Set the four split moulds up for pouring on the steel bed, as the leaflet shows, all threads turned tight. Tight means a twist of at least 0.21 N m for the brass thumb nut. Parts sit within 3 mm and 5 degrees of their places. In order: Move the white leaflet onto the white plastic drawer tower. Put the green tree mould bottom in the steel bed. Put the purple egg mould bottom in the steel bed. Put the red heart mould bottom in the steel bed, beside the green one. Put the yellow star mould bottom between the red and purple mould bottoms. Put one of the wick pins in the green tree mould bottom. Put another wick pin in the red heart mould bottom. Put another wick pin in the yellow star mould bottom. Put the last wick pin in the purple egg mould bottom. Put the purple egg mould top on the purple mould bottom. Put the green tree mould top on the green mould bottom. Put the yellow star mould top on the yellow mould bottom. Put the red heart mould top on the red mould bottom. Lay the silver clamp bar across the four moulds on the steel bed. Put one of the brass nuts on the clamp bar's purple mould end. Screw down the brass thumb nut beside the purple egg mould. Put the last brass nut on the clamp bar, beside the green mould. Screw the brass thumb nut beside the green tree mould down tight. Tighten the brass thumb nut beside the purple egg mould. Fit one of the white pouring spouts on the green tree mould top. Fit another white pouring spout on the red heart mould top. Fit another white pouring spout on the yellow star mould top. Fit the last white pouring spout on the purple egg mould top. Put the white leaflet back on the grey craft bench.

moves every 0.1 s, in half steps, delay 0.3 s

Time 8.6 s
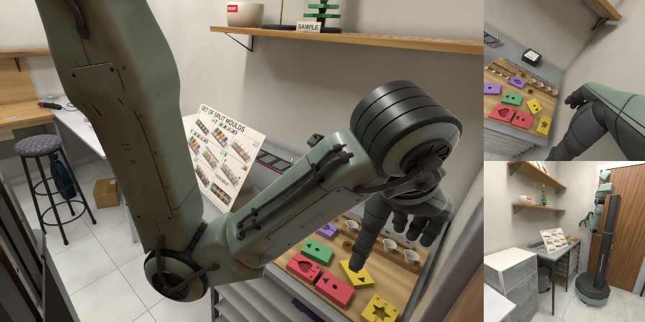C530 R561583327500600500583500555115t519487648i527625649m505626650r484626645e481588321

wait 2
Ri501500500m501500500r500488501
Ri502500500m502500500r500451492
Ri503500500m502500500r502430465
Rm502500500r503441438
Rr504473445
hold
Rr500500491
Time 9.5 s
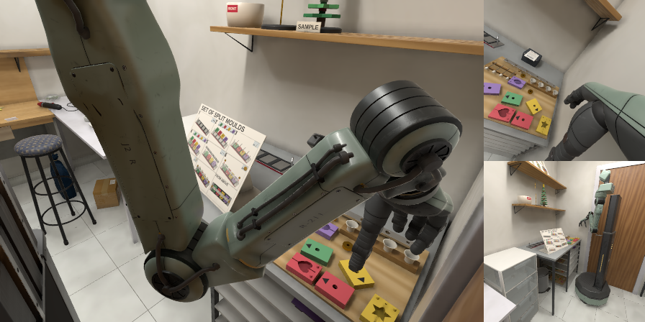C530 R561583327500600500583500555115t519487648i529625649m507626650r483575635e481588321

Ri500499500
R497508503500498500500t500504501i500494501m500496500
R490520507500494500500t500507501i500491501m500493500
R487522506500492500500t500510501i500489500m500490500
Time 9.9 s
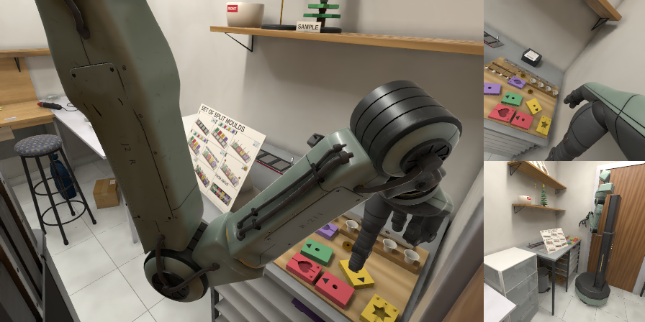C530 R561583327500600500583500555115t519487647i530625649m508626650r487548580e481588321

R488516505500494500500t500510500i500489500m500489500
R494508503t500510500i500490500m500489500
Rt500510500i500490500m500489500
Rt500511500i500490500m500490500
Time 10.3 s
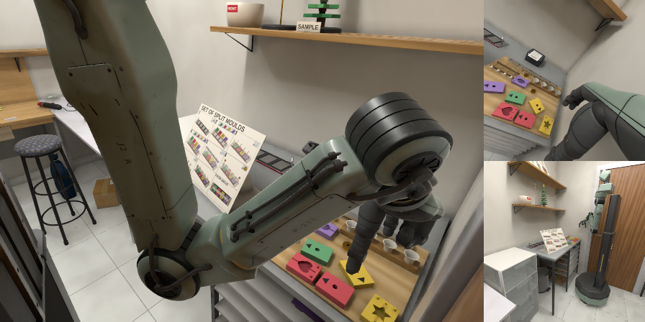C530 R559586328500600500581500558103t520494649i530615650m508619650r487548580e478588322

Rt500511500i500489500m500489500
Rt500511500i500489500m500489500
Rt500510500i500489500m500489500 B500500501
Rt500510500i500489500m500489500 B500500503
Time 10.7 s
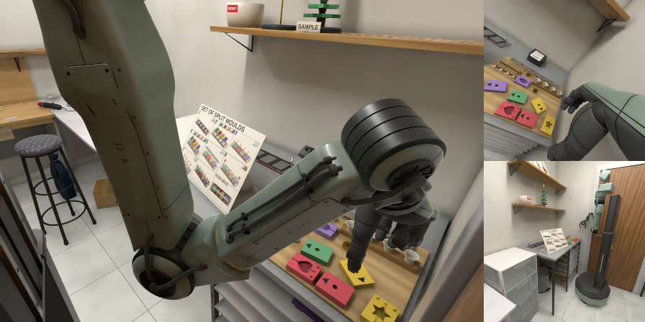C530 R558587328500600500581500559077t520507649i530601650m508605650r487548580e476588322

Rt500509500i500495500m500490500 B500500508
Rt500508500i500496500m500495500 B500500513
Rt500503500m500497500 B500500517
Rt500503500 B500500520
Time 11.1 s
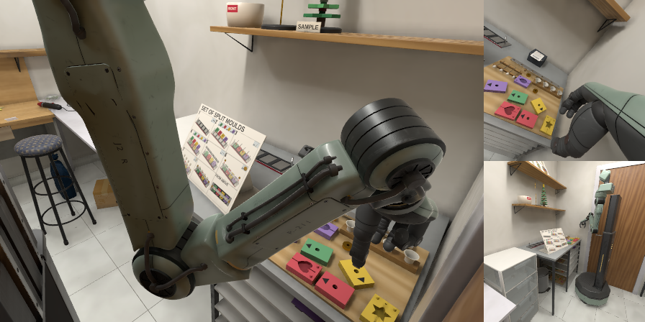C530 R558587328500600500581500559050t520520649i530587650m508591650r487548580e476588322

R500500503t500503499i500498499m500497499 B500500524
Rt500501500i501500500m500499500 B500500529
Rt500501500 B500500533
B500500536
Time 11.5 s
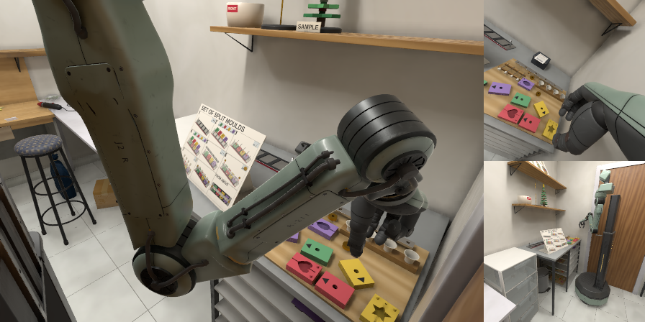C530 R558587333500600500578500563038t520527649i530584650m508585650r487548580e476588323

B500500540
B500500544
B500500547
R500500500500498500500 B500500549
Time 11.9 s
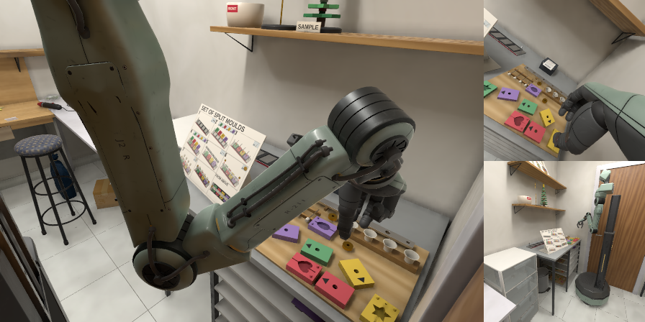C530 R555587344500600500571500570036t520529649i531584650m508584650r487548580e475588326

B500500553
B500500556
B500500558
R498500501 B500500560
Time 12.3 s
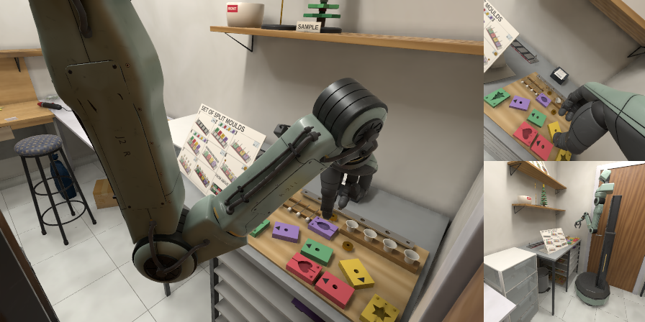C530 R550587359500600500560500580035t520529649i531584650m508584650r487548580e473588329

B500500563
B500500565
B500500566
B500500567
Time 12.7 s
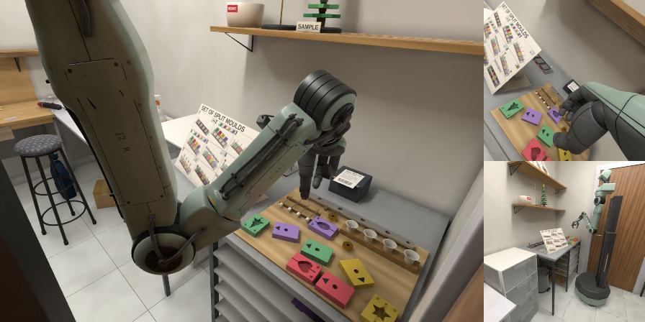C530 R540587376500600500545500589035t520529649i531584650m508584650r487548580e470588333

B500500569
B500500570
B500500571
B500500571
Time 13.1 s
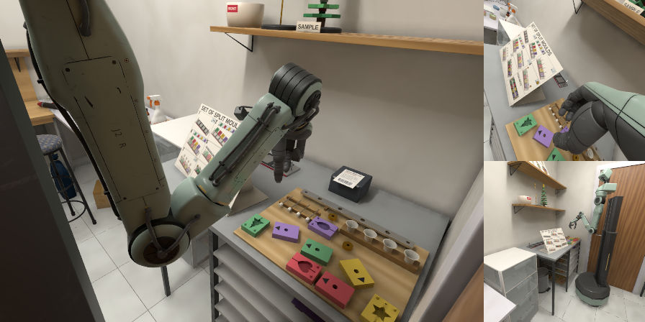C530 R526587393500600500526500597035t520529649i531584650m508584650r487548580e465588337

B500500571
B500500571
B500500571
B500500570
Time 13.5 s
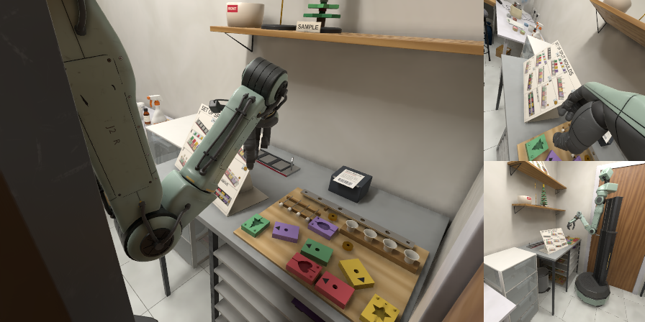C530 R507587407500600500504500600035t520529649i531584650m508584650r487548580e460588340

B500500569
B500500568
B500500567
B500500565
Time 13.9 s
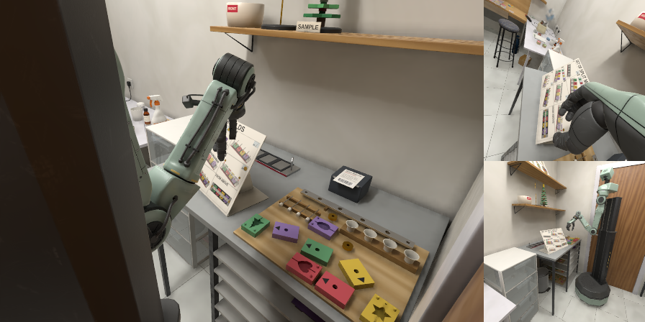C530 R485587417500600500483500598035t520529649i531584650m508584650r487548580e454588341

B500500563
B500500561
B500500559
B500500557
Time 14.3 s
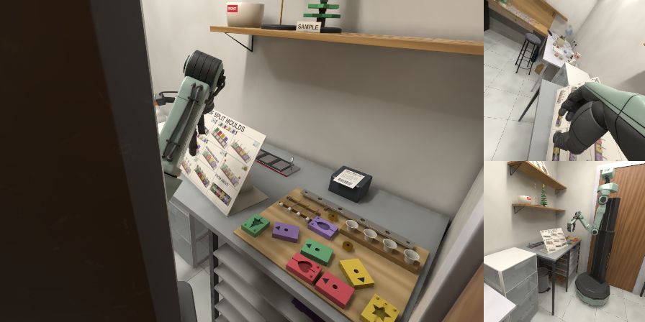C530 R463587422500600500463500593035t520529649i531584650m508584650r487548580e448588342

B500500554
B500500551
B500500547
B500500544
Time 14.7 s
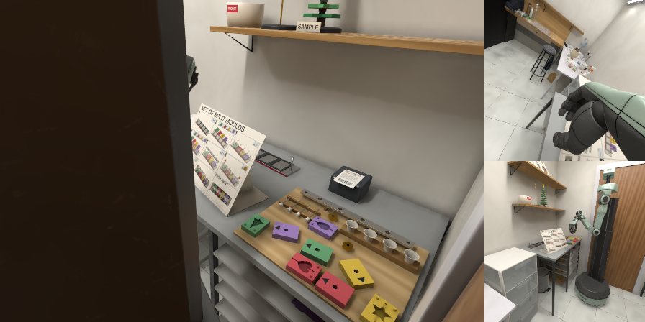C530 R443587423500600500447500585035t520529649i531584650m508584650r487548580e443588341

B500500541
B500500537
B500500533
B500500530
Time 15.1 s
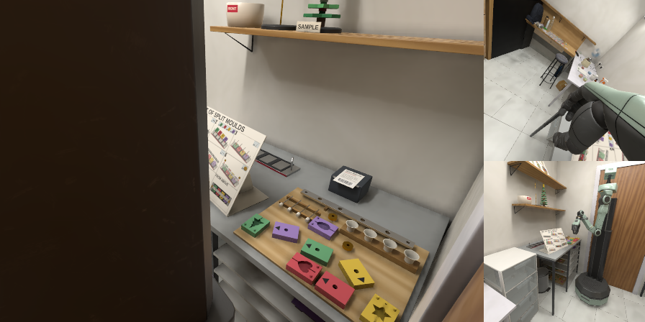C530 R427587421500600500435500576035t520529649i531584650m508584650r487548580e439588340

R501500502 B500500526
B500500521
B500500517
R502500499500502500500 B500500513
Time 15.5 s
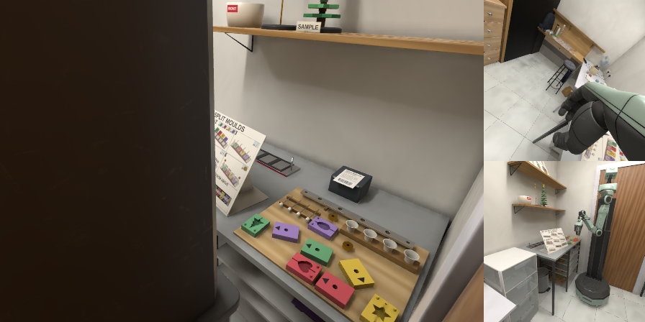C530 R416587418500600500427500569035t520529649i531584650m508584650r487548580e437588338

B500500509
B500500505
B501500502
B505500500
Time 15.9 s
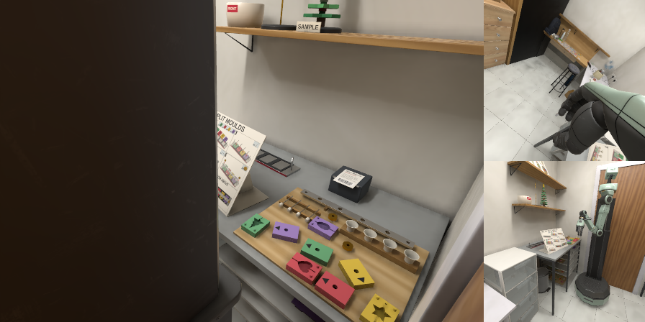C530 R410587416500600500424500565035t520529649i531584650m508584650r487548580e435588338

B510500499
B515500499
B521500499
B526500499
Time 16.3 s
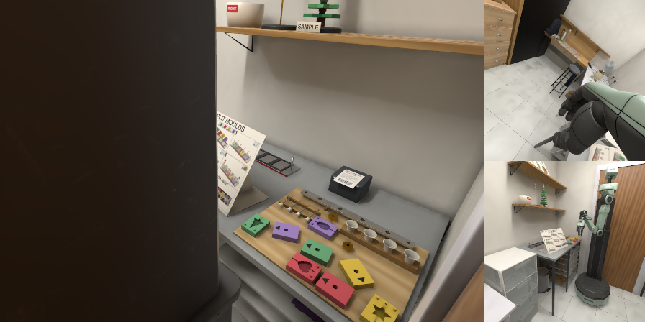C530 R409587416500600500423500564035t520529649i531584650m508584650r487548580e434588338

B531500499
B535500499
B539500499
B544500499
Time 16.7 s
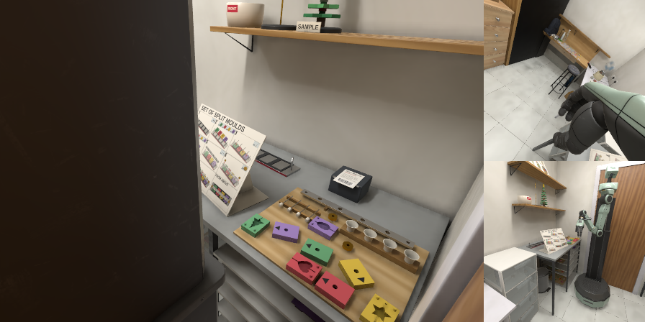C530 R403587422500600500424500565035t520529649i531584650m508584650r487548580e428588344

B548500499
B551500499
B554500499
B558500499
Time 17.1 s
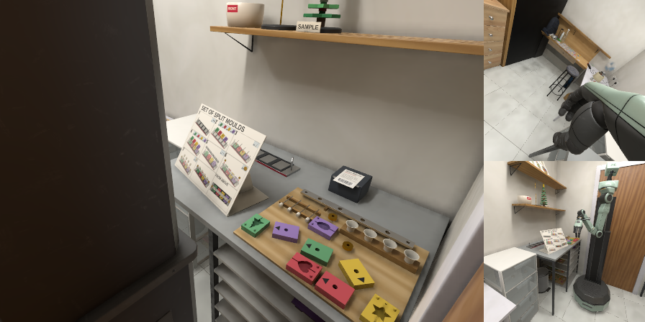C530 R391587434500600500424500565035t520529649i531584650m508584650r487548580e416588355

B560500499
B562500499
B563500499
B565500498
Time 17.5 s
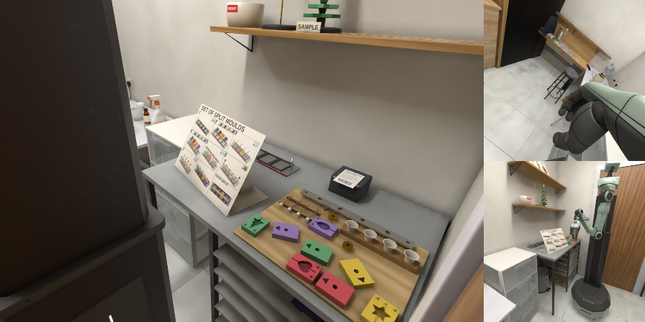C530 R374587450500600500424500565035t520529649i531584650m508584650r487548580e398588372

B566500498
B566500498
B566500499
B565500499
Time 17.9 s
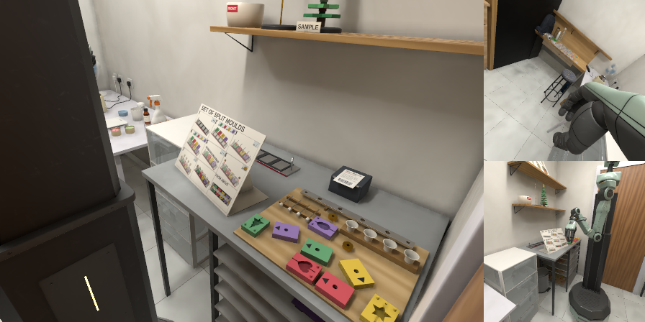C530 R354587469500600500424500565035t520529649i531584650m508584650r487548580e378588391

B564500499
B563500498
B561500498
B559500499
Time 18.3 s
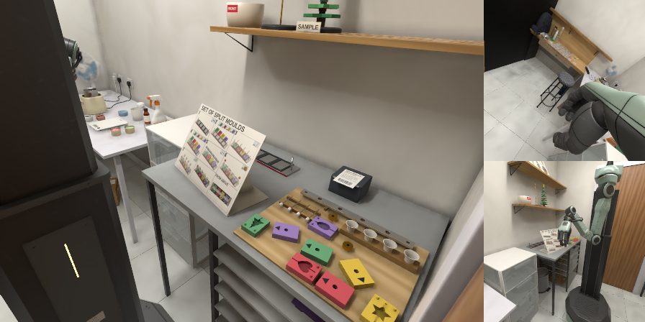C530 R333587490500600500424500565035t520529649i531584650m508584650r487548580e357588411

B557500499
R500498500 B554500499
B550500499
B546500499
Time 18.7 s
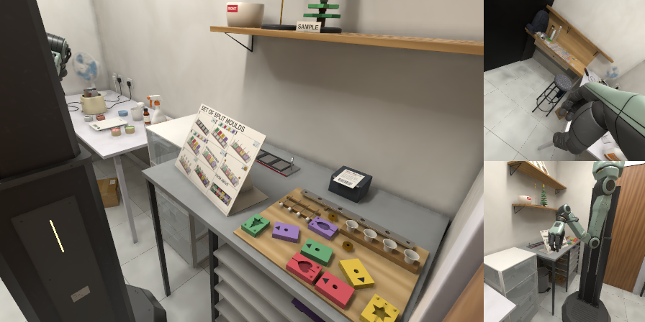C530 R314588509500600500425500566035t520529649i531584650m508584650r487548580e338588430

B542500499
B538500499
B534500499
B529500499
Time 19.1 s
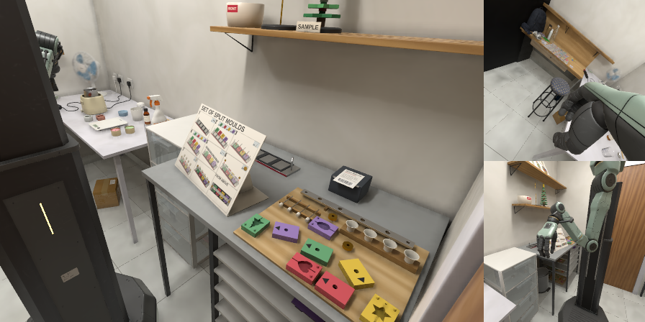C530 R298587524500600500425500566035t520529649i531584650m508584650r487548580e322588445

B524500500
B519500500
B514500500
B509500500
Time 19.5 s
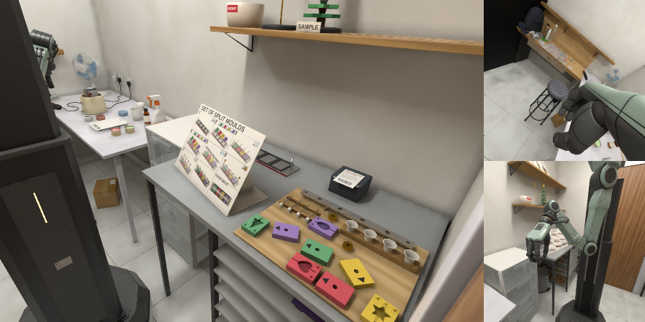C530 R287587535500600500425500566035t520529649i531584650m508584650r487548580e311588456

hold
B500500496
B499500489
B500500480
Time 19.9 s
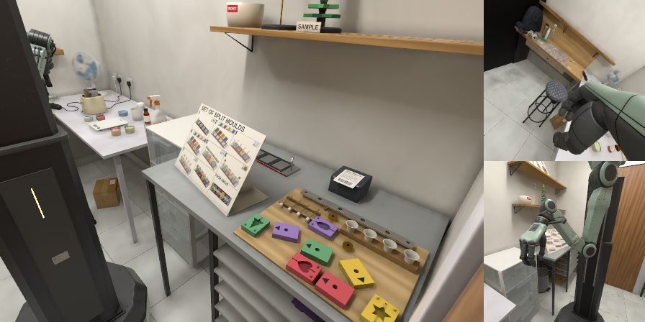C530 R282587540500600500425500566035t520529649i531584650m508584650r487548580e306588461

B500500472
R501502502 B500500464
B500500457
B500500451
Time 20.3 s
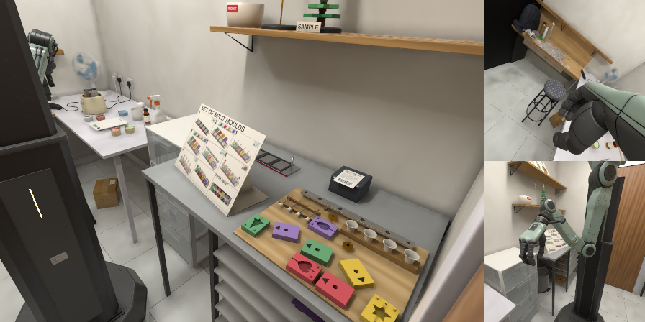C530 R286587540500600500427500569035t520529649i531584650m508584650r487548580e307588461

B500500446
B500500442
B500500439
R501500501 B500500436
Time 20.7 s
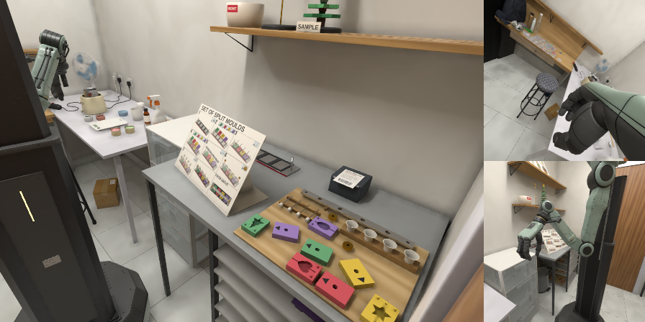C530 R300587544500600500437500577035t520529649i531584650m508584650r487548580e310588462

B500500434
B500500433
B500500434
B500500437
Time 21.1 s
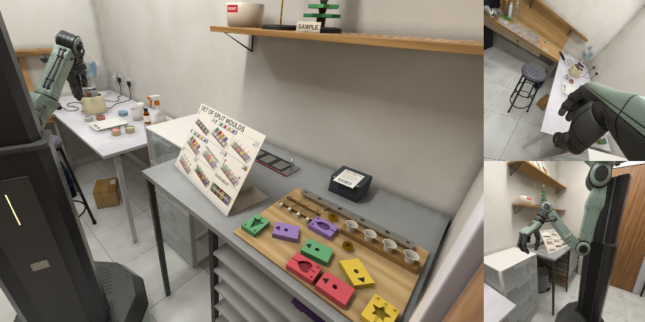C530 R320587546500600500452500588035t520529649i531584650m508584650r487548580e315588464

B500500440
B500500443
B500500448
B500500453
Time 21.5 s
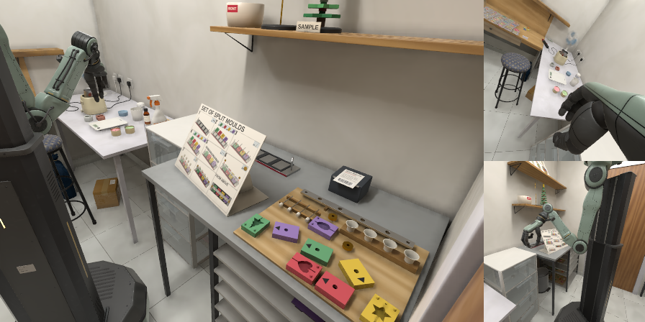C530 R342587544500600500470500596035t520529649i531584650m508584650r487548580e321588464

B500500460
R497500501 B500500467
B500500475
B500500482
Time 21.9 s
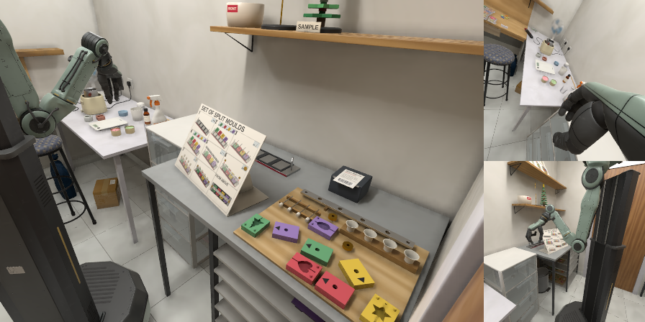C530 R359587539500600500486500599035t520529649i531584650m508584650r487548580e326588464

R498500499 B500500491
hold
hold
hold
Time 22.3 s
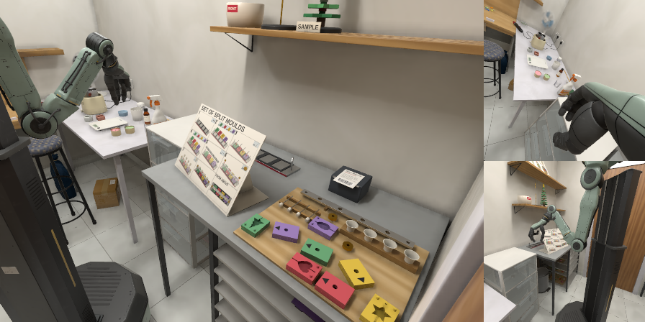C530 R367587535500600500494500600035t520529649i531584650m508584650r487548580e328588463

R500502500 B500500500
Re491490494
Re487480488
Re481474485
Re482472483
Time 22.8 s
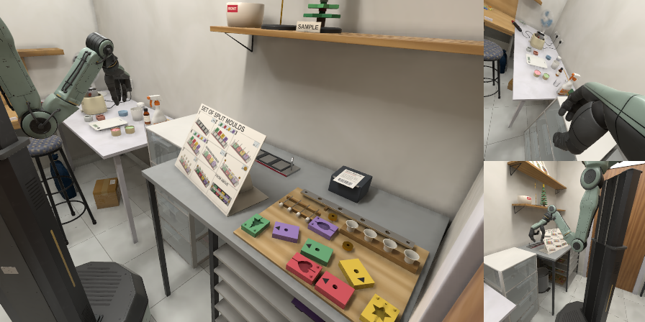C530 R368588535500600500495500600035t520529649i531584650m508584650r487548580e328588463

R500498500e485474486
Re490484491
hold
hold
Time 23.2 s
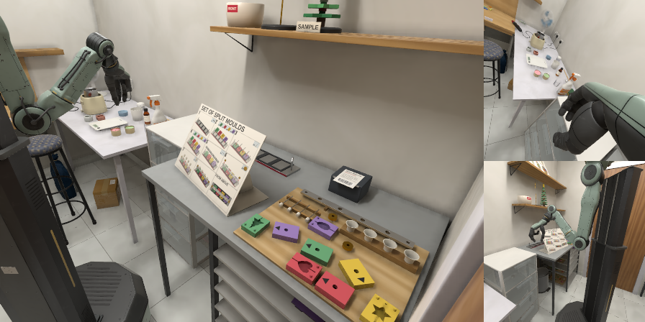C530 R368588535500600500495500600035t520529649i531584650m508584650r487548580e324583460

hold
hold
R500480500
R505458505
R527448524498504499500
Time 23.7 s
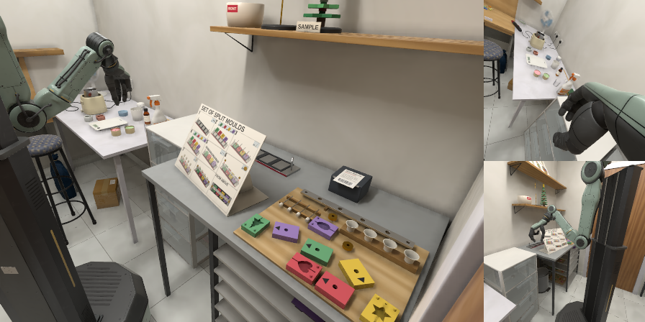C530 R368587535500600500495500600035t520529649i531584650m508584650r487548580e323581459

R551450542498508501500
R573464561496510501500
R589480569496512501500
R601492558494516500500
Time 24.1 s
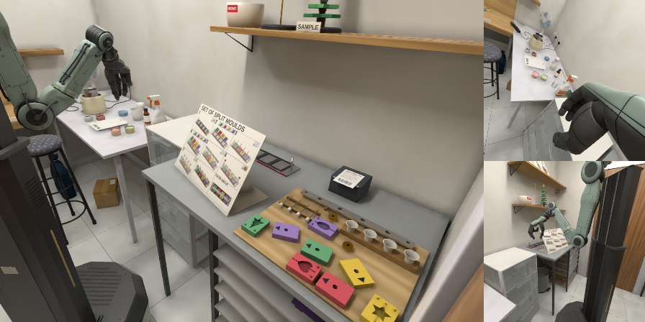C530 R370580537500600500496500600035t520529649i531584650m508584650r487548580e329581465

R609498535494520498500
R615500504494522498500
R618500477494524498500
R614500460492526500500
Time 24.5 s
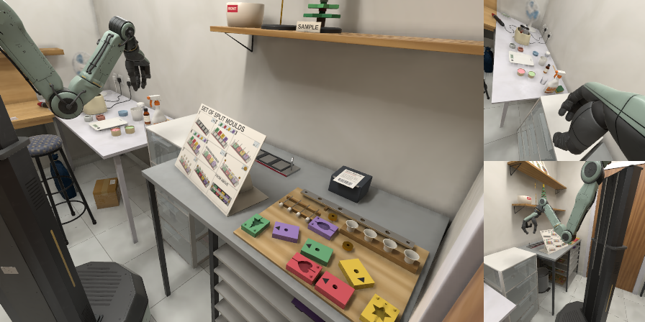C530 R389575550499600495505505600035t520529649i531584650m508584650r487548580e346575480

R611500449492526500500
R607502441492524500500
R604502436492524500500
R601502432492526500500
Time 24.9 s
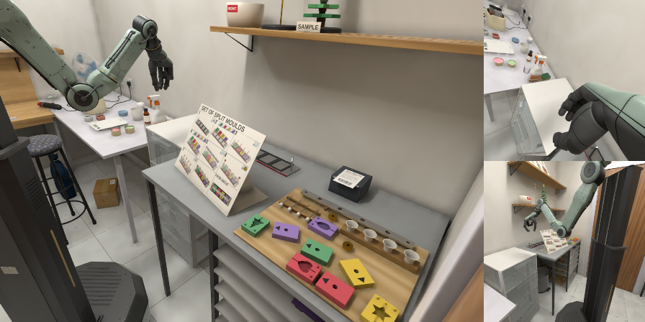C530 R414575547496599490523511597035t520529649i531584650m508584650r487548580e360569484

R598500429491524502500
R598500427491524502500
R600502427491524502500
R600502427491524502500
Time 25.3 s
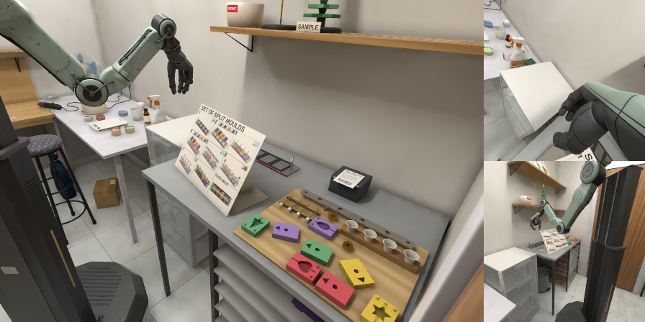C530 R436575534492599485540517590035t520529649i531584650m508584650r487548580e371564482

R598502427493524502500
R598502427493524502500
R598500427493524502500
R596500428493524502500
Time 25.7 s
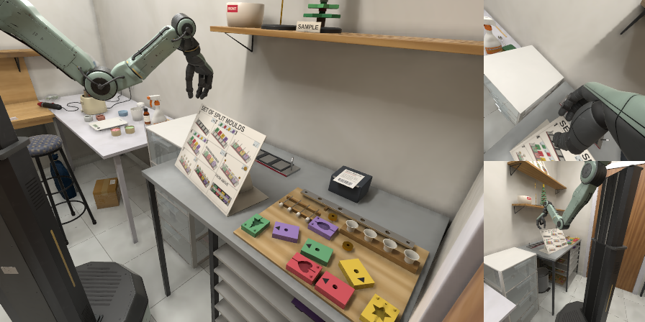C530 R458575518486597481555524580035t520529649i531584650m508584650r487548580e384556478

R591504431493524502500
R580508439495520503500
R568510448496516501500
R549514463496512499500
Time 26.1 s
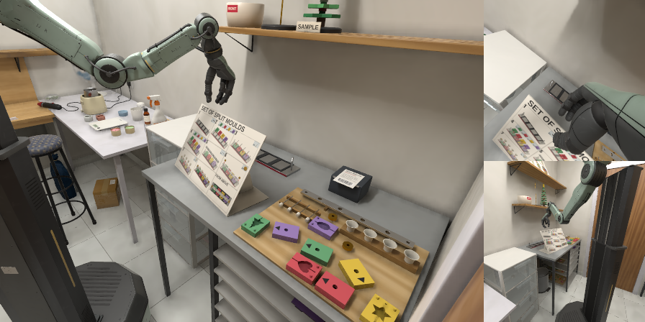C530 R479575502478595480567530568035t520529649i531584650m508584650r487548580e397544473

R528516479498508499500
R513516489
R505514497
R500508500
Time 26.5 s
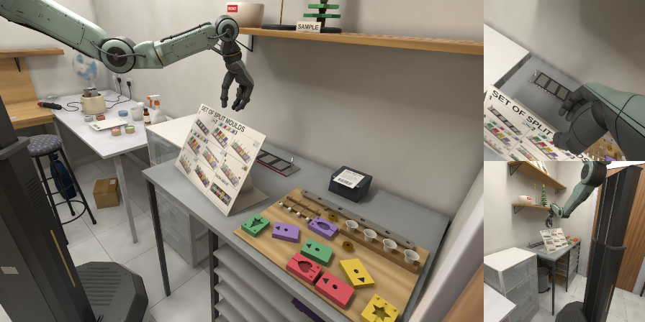C530 R493577491472594480574535558035t520529649i531584650m508584650r487548580e407532469

hold
hold
hold
hold
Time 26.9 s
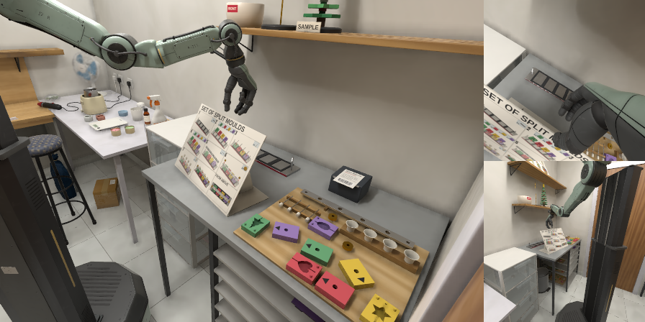C530 R495579490472594480575535556035t520529649i531584650m508584650r487548580e408530468

R500510485
R499518471
R496528470500502500500
R489532479
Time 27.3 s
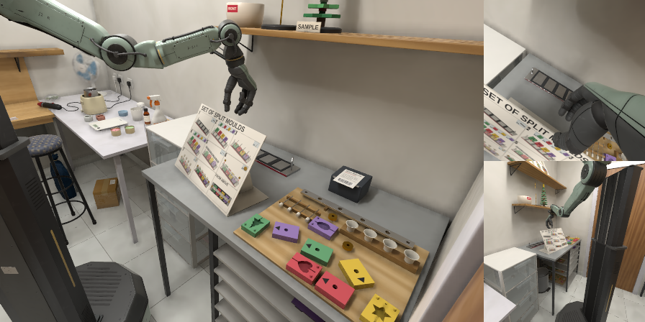C530 R495580489472594480575534556035t520529649i531584650m508584650r487548580e408531468

R483534485
R484530490
R489522493
R493514496
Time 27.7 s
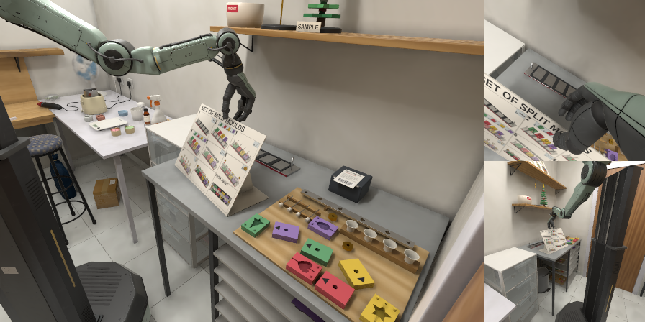C530 R494586483472594480576534556035t520529649i531584650m508584650r487548580e406534465

hold
hold
R500500500
hold
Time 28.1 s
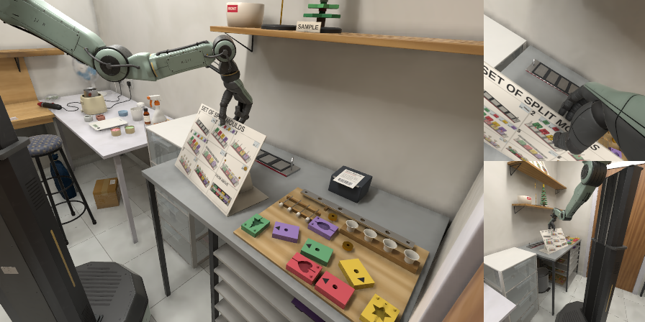C530 R492590482472594480576534556035t520529649i531584650m508584650r487548580e403538464

Rt500501500i500498500m500498500
Rt500505500i500494500m500495500
hold
Rt500504500i500494500m500495500
Rt500504500i500494500m500495500
Rt500504500i500494500m500495500
